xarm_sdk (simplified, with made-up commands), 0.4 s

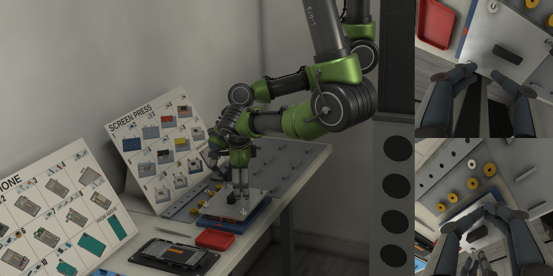R 391 -5 885, 0 0 -100, -49 -87 0, 0, tips 0 -7 145, 12 8 146, -12 6 147. L 291 87 894, 0 0 -100, 36 -93 0, 23, tips 0 21 145, 12 -20 147, -12 -19 146. Base. Camera -354 1346 1599, 47 -80 -36, -87 -48 -8
right.set_servo_cartesian([391.4, -4.6, 884.7, -179.7, -0.1, -29.4])
right.set_gripper_position(0)
right.move_thumb(0.0, -7.0, 145.3)
right.move_index(11.5, 8.3, 145.8)
right.move_middle(-11.5, 6.5, 146.8)
left.set_servo_cartesian([290.7, 86.7, 893.5, -179.8, -0.2, 21.0])
left.set_gripper_position(156)
left.move_thumb(0.0, 20.7, 145.4)
left.move_index(11.5, -19.7, 146.6)
left.move_middle(-11.5, -19.4, 146.2)
base.move(0.0, 0.0, 0.0)

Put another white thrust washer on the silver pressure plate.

right.set_servo_cartesian([392.8, -4.1, 881.6, -179.7, -0.1, -29.4])
right.move_thumb(0.0, -4.0, 144.3)
right.move_index(11.5, 6.8, 145.3)
right.move_middle(-11.5, 3.5, 145.8)
left.set_servo_cartesian([290.5, 86.6, 893.6, -179.8, -0.1, 21.0])
left.set_gripper_position(157)
left.move_thumb(0.0, 20.6, 145.3)
left.move_index(11.5, -19.8, 146.5)
left.move_middle(-11.5, -19.5, 146.1)
base.move(-0.2, 0.0, 0.0)
